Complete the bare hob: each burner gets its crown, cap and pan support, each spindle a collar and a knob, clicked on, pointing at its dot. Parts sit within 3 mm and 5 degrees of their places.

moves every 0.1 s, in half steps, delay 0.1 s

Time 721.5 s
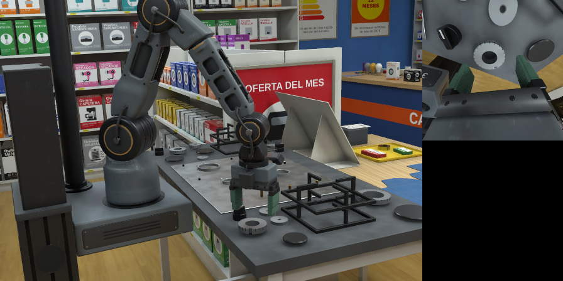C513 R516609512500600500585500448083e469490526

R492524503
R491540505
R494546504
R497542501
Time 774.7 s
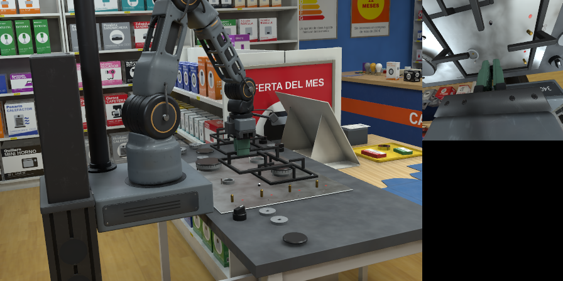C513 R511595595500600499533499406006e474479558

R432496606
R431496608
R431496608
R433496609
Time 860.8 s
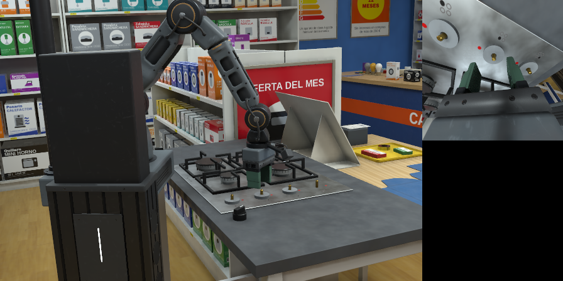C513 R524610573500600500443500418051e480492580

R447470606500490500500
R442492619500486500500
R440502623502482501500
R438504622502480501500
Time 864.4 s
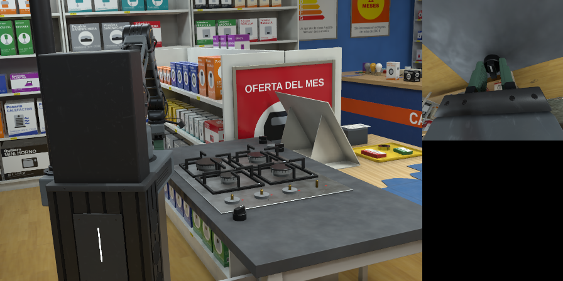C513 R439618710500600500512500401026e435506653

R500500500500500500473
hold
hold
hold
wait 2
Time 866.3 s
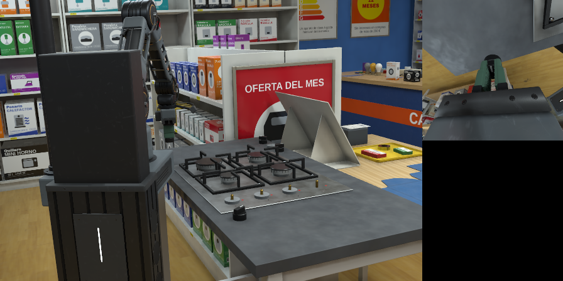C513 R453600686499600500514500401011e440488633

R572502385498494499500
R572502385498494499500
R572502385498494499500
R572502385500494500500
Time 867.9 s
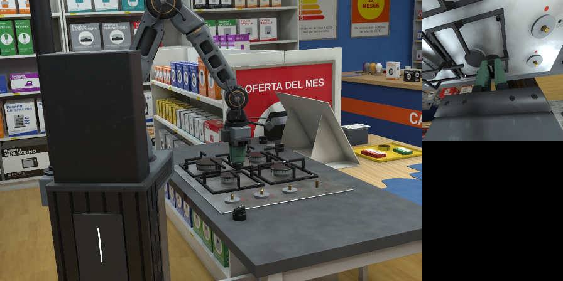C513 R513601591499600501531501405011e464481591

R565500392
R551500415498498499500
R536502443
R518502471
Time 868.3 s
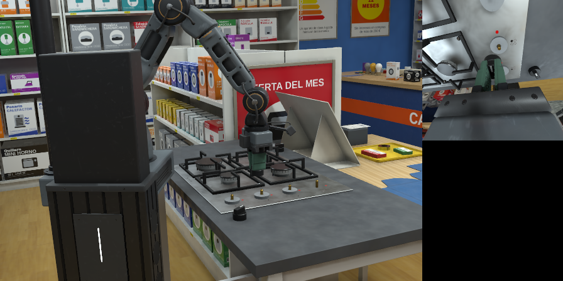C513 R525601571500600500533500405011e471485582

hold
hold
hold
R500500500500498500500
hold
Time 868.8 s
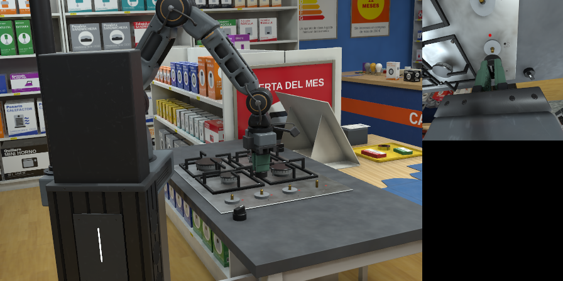C513 R526601569500600500533500405011e473487580

hold
R502514501
R502528501
R500540500
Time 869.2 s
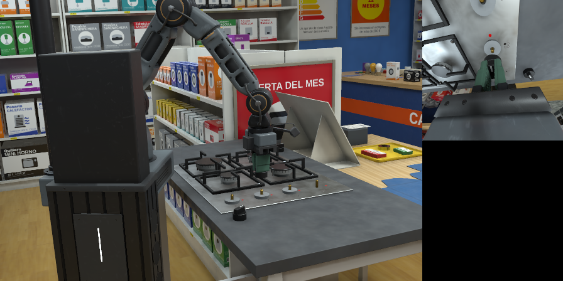C513 R526603569500600500533500406011e475488580

R500542500
R500538500
R500528500
R500522500
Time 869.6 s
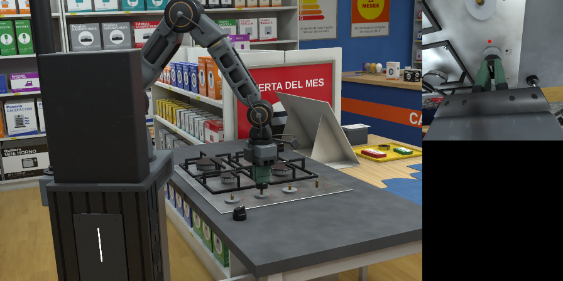C513 R526611569500600500533500406011e479491579

R500520500
R500522500
R500518500
R500518500
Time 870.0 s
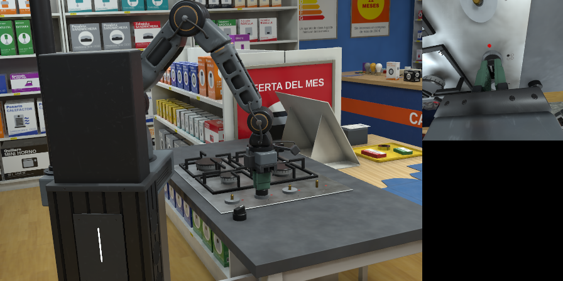C513 R526615569500600500533500406011e482494579

R500522500
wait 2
R500514500
R500506500
R500500500
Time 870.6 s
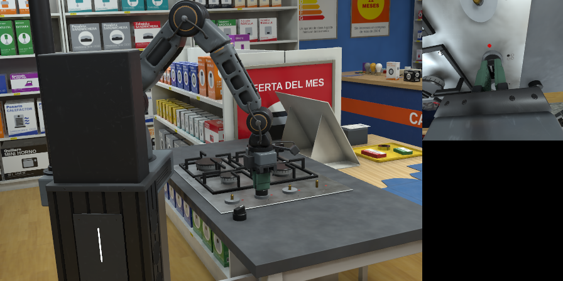C513 R526615569500600500533500406011e482494579

R500496500
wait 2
R500498500500500500510
R500498500500500500509
hold
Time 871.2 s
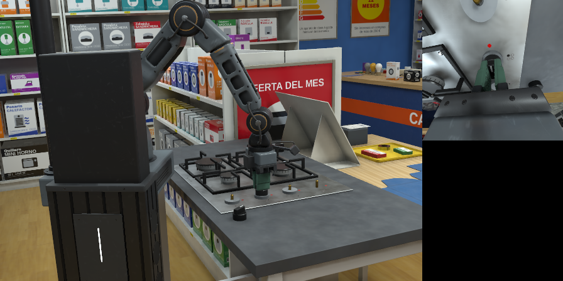C513 R526615569500600500533500406011e482493579

hold
R500500500
hold
hold
hold
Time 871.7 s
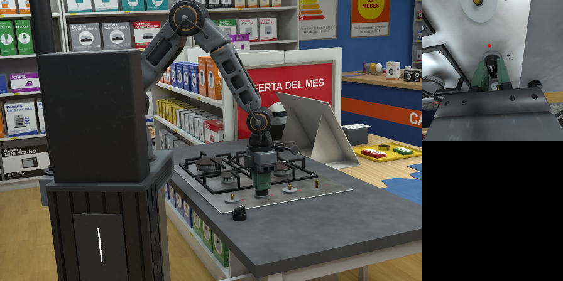C513 R526614569500600500533500406020e482493579

R500480500500500500507
R497462492
R480452460500490500500
R461458426500478500500
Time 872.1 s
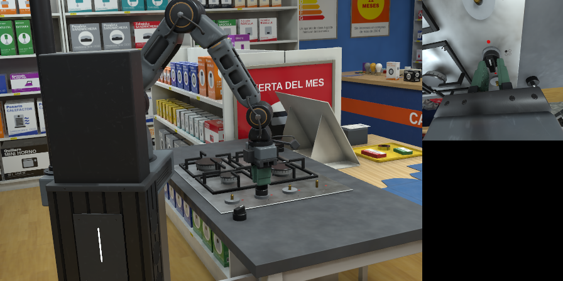C513 R525609568500600500534500406021e479491579

R450478405500460500500
R448496397500442500500
R448508397499434502500
R450508400499438502500
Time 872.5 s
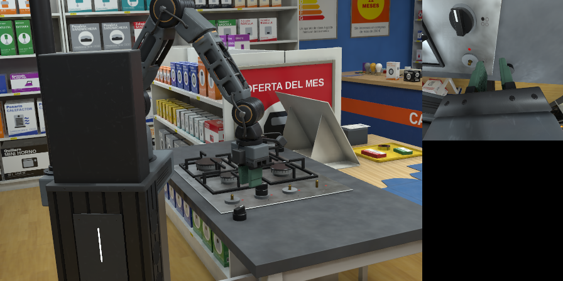C513 R516605548501600500563500422027e471487571

R458508421499454502500
R470506445498474499500
R486504471498488499500
hold
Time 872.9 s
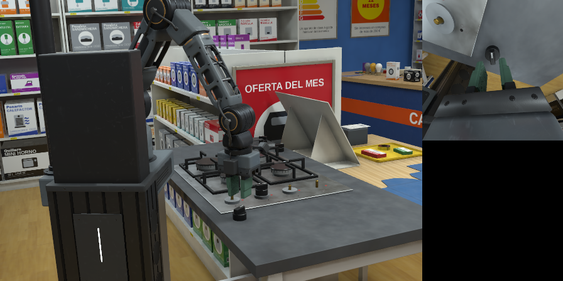C513 R508607533500600500582500443027e468488562

hold
hold
R499514504500510500500
R500530506500518500500
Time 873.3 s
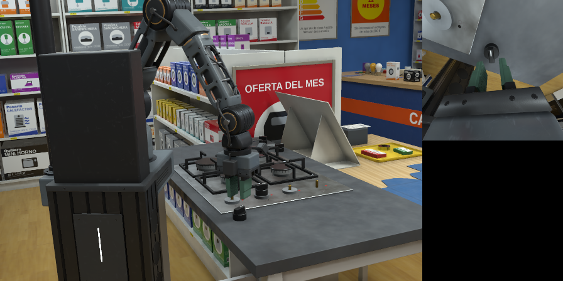C513 R508608533500600500581500441027e468489562

R500542504499514502500
R501542503
R501536503500502500500
R499526502
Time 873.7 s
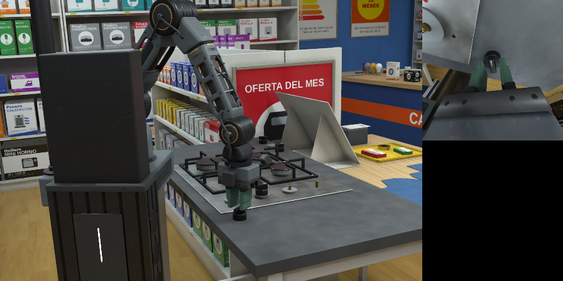C513 R508615534499600500577500436027e472492560

R500514500
hold
hold
R500500500500500500473
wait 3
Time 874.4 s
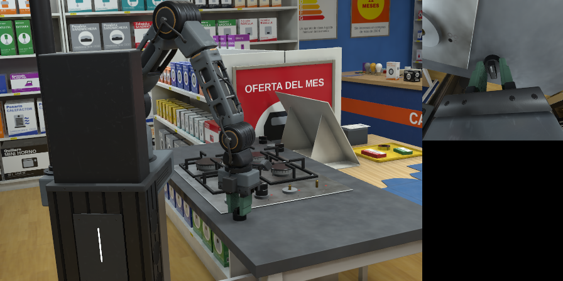C513 R508618534500600500577500436026e474495558

hold
hold
hold
hold
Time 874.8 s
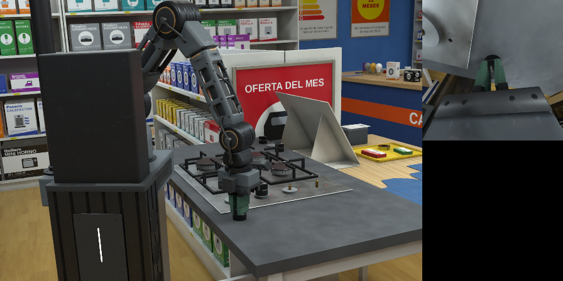C513 R508618534500600500577500436011e474495558

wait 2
R500484500
R500464504
R497440523500502500500
R495430545500508500500
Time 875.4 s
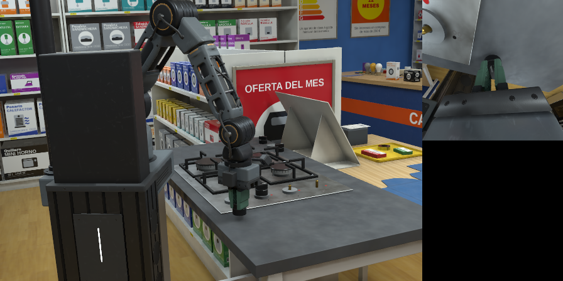C513 R508611535500600500576500436011e470490562

R491440565500528500500
R490462578500548500500
R491480582500558500500
R491490581502558501500
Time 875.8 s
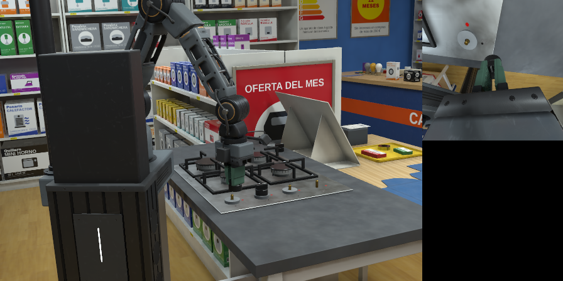C513 R506602548500600499559499419011e464484571

R492496568502544501500
R495498550502528501500
R498500527500514500500
hold
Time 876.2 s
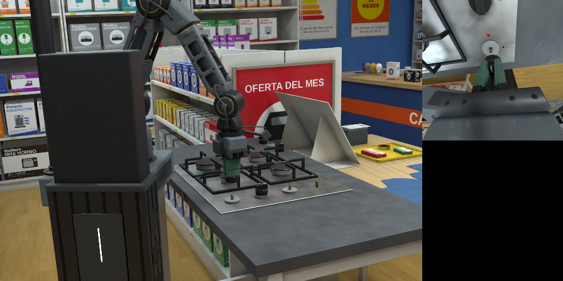C513 R505601561500600500534500406011e461481578

hold
hold
hold
R500514500
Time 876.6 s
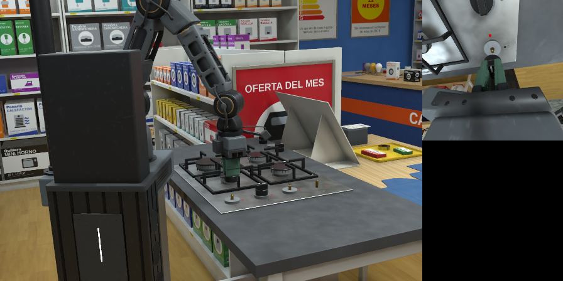C513 R504601561500600500533500406011e461481578

R500528500
R500540500501502498500
R500542500
R497536501
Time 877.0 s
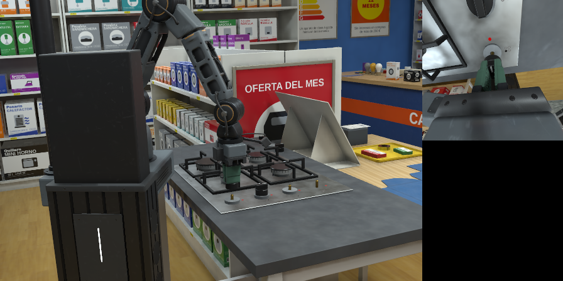C513 R504607561500600500533500405011e465483577

R500528500
R500522500
R500520500
R500520500
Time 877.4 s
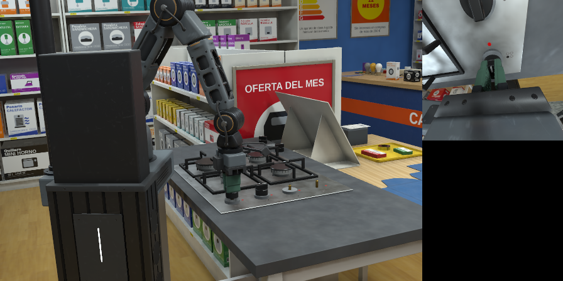C513 R504613561500600500533500405011e471486574

R500518500
R500518500
R500520500
R500522500
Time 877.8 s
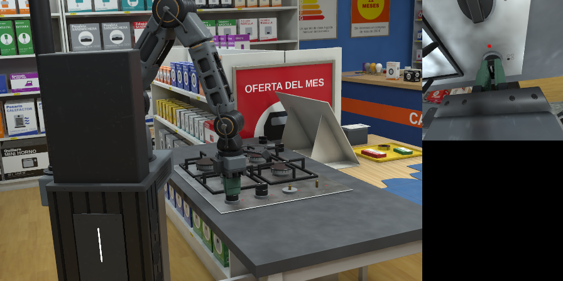C513 R504615561501600500533500405011e473487574

R500520500
R500514500
R500506500
R500500500
R500494500
hold
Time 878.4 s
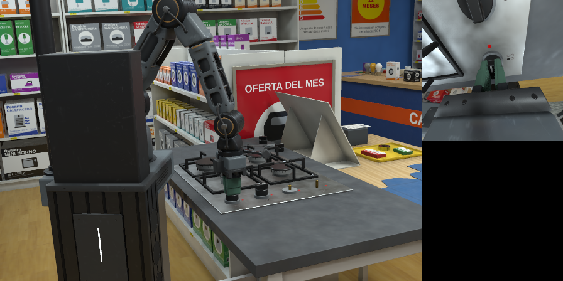C513 R504615561500600500533500405011e472487574

hold
R500498500500500500510
R500500500500500500509
hold
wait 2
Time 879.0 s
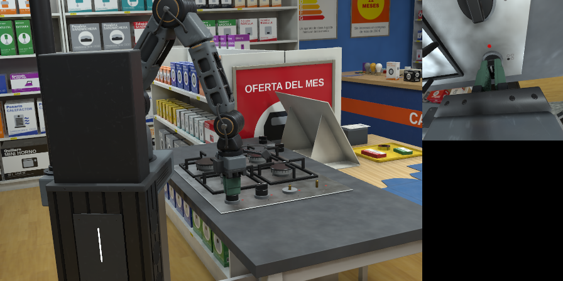C513 R505615561501600500533500405017e472487574

hold
hold
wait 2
R499486502500500500537
R501466503
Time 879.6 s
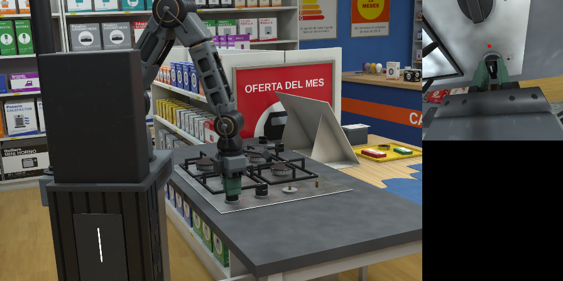C513 R504615561500600500533500405020e472487574

R508442512
R516428526500502500500
R529426546500518500500
R539436563501536503500
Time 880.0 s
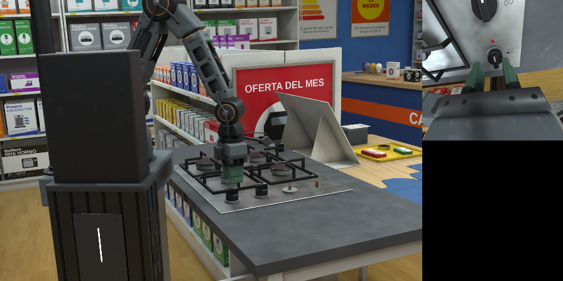C513 R506604564501600500532500405041e464482578

R547452571501548503500
R546466568500550500500
R534478555500538500500
R523486539502522501500
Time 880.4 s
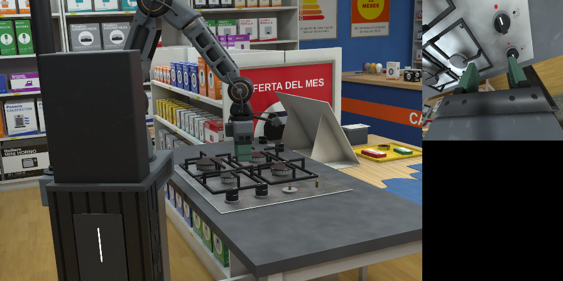C513 R515593577500600499502499400057e460479585

R513494520
hold
hold
hold
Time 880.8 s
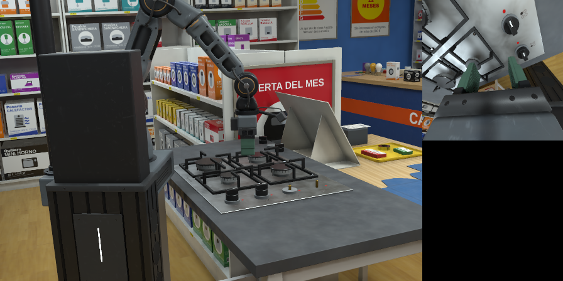C513 R518591583500600500492500400057e461480587

B504500502
B515500508
B530500516
B543501524
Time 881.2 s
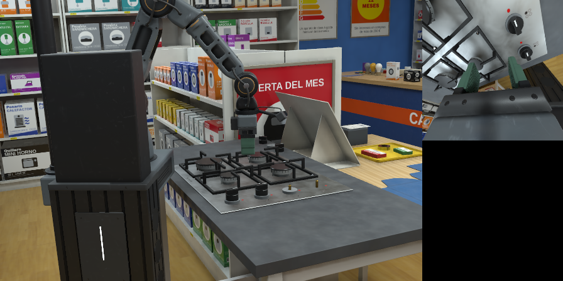C513 R518591587500600501494501400057e461480590

B553502530
B557502532
B557502529
B552501526
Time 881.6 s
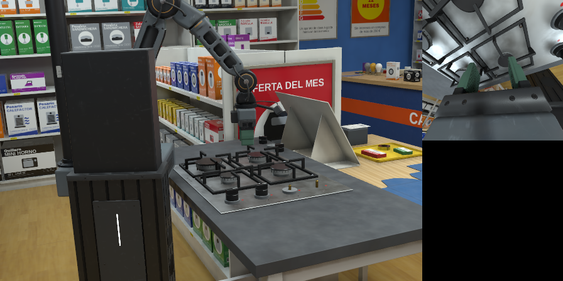C513 R520591621500600500503500400057e462480619

B541501521
B526501514
hold
hold
